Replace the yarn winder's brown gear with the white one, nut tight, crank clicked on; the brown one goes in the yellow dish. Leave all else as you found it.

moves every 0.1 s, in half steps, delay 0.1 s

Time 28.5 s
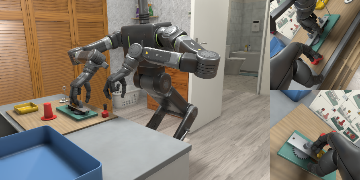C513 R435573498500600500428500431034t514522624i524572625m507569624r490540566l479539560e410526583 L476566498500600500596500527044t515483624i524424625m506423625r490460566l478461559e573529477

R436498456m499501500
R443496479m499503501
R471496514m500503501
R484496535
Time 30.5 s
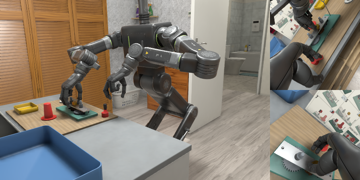C513 R426573493500600501428501431035t516521625i524572626m507570625r490540566l479539560e410524582 L476566498500600500596500527044t515483624i524424625m506423625r490460566l478461559e572529477

R474498535m500502500
R463498524t495501499
R461498516t494504499
R499498526t495507499e491508518
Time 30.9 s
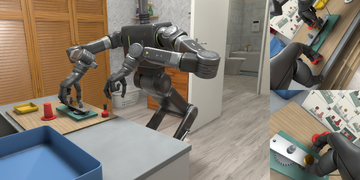C513 R423572498500600500428500431042t518516625i524572626m507572625r490540566l479539560e406524588 L476566498500600500596500527044t515483624i524424625m506423625r490460566l478461559e573529477

R544498539t498507499e497514512
R557498525t501502500
R538496498t502500500
R531498480t502499500i500496499
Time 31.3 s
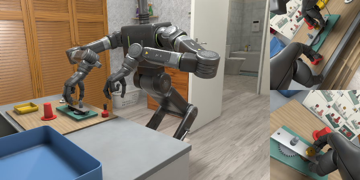C513 R427572503500600500427500431038t514523624i524578626m507573625r490540566l479539560e405525590 L476566498500600500596500527044t515483624i524424625m506423625r490460566l478461559e573529477

R531498476t501499500i500493499
R537498482i499493499m500497499
R533500486i500498500m500494499
R492500469i500501500m500491498
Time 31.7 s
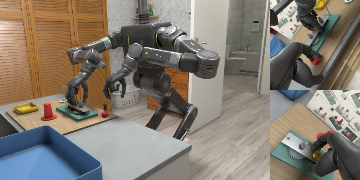C513 R431572499500600500427500431038t515522624i524571625m506579626r490540566l479539560e409525584 L476566498500600500596500527044t515483624i524424625m506423625r490460566l478461559e573529477

R446498457m500491498
R443496479m500498499
R471498516m500502500
R482498535m500503501
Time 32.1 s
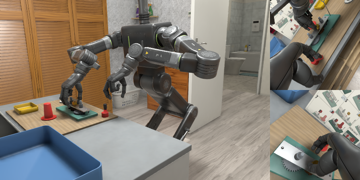C513 R426572493500600500428501431035t517521624i524572625m506570624r490540566l479539560e410523582 L476566498500600500596500527044t515483624i524424625m506423625r490460566l478461559e573529477

R474498535t497500500
R463498524t494501500e482506527
R463498516
R499498526t495507499
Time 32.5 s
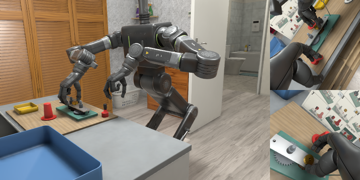C513 R421572499500600500428500431042t516516625i524572625m506573625r490540566l479539560e406524588 L476566498500600500596500527044t515483624i524424625m506423625r490460566l478461559e573529477

R542498538t498506499
R555498525t501502500
R540498498t502500500
R531498478t502499500i500496500
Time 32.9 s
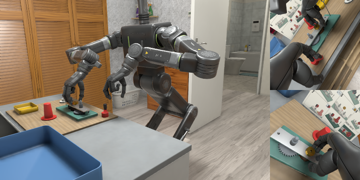C513 R427572503500600500427500431038t513523624i524578626m506573625r490540566l479539560e405525590 L476566498500600500596500527044t515483624i524424625m506423625r490460566l478461559e573529477

R531498476t501499500i500493500
R537498482i500494499
R531500488i500498500m500493499
R488500471i500501500m500492498
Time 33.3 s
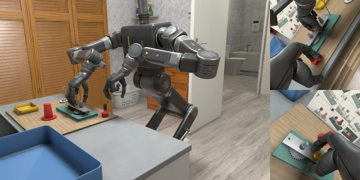C513 R433572498500600500428500431037t515522624i524571625m507577626r490540566l479539560e409525584 L476566498500600500596500527044t515483624i524424625m506423625r490460566l478461559e573529477

R442498457m500494498
R443496479m500499500
R471498514m500501501
R484496535m500502501e480508531
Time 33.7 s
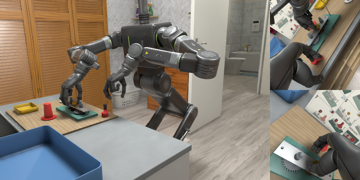C513 R426572493500600501428501431036t517521624i524572625m506571625r490540566l479539560e410523582 L476566498500600500596500527044t515483624i524424625m506423625r490460566l478461559e572529477

R474498535
R463498522t497503500
R461498512500504500500t497505500
R487498517500516500500t500506500
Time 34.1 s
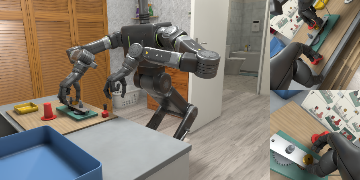C513 R421572499500600500428500431039t514518625i524572625m507572625r490540566l479539560e406524588 L476566498500600500596500527044t515483624i524424625m506423625r490460566l478461559e573529477

R521498527500530500500t501505499
R541498514500538500500t501501500
R540496492500536500500t501499500
R527498485500524500500t501498500e530494460
